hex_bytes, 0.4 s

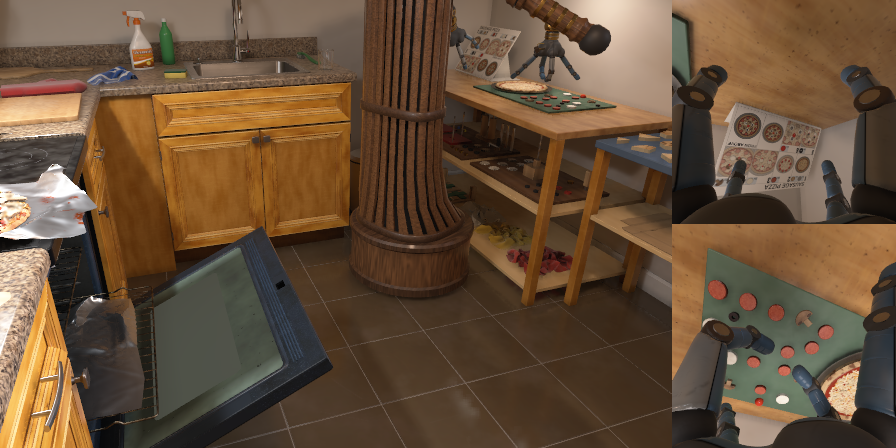R 959 444 2478, 0 100 0, 9 0 100, 42, tips 0 -31 163, 144 0 159, 0 31 163, -144 0 160. L 667 405 3016, 36 81 47, -91 41 -2, 195, tips 0 110 179, 110 0 179, 0 -110 179, -110 0 179. Base. Camera 1353, 0 43 90, 100 0 0

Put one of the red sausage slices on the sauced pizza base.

877B10A128087FF7C1C508008008008008008008008008008008008007F980380D800800800000800800800800800800800800800800800800800800800
